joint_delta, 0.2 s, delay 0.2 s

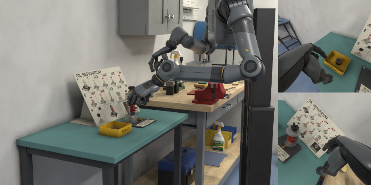R joints -2 51 -46 146 -5 -93 76, 399 -174 267, 0 -1 -100, 96 -27 1, 57, tips 17 10 124, 27 84 125, 6 83 125, -13 41 67. L joints -16 29 -22 116 0 -49 76, 503 223 155, 22 -45 -86, -85 -53 5, 38, tips 17 -9 124, 27 -83 125, 6 -44 75, -13 -41 67. Torso joints 890. Base. Camera 445 1897 502, 3 -98 -17, -100 -3 0

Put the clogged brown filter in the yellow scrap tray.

done
